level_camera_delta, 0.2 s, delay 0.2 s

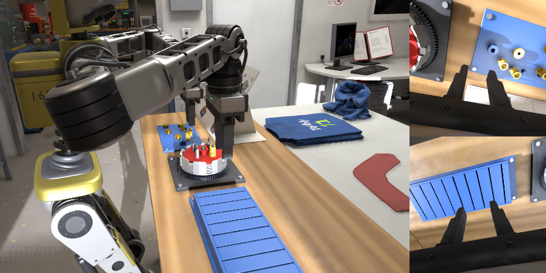R 34 266 597, 0 100 1, -23 -1 97, 40. L -56 360 1044, 0 100 -1, -26 1 96, 33. Base. Camera 468, -1 37 93, 100 2 0

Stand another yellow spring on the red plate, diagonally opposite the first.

R500500500500500500500 L485535557501490501500 B500500500
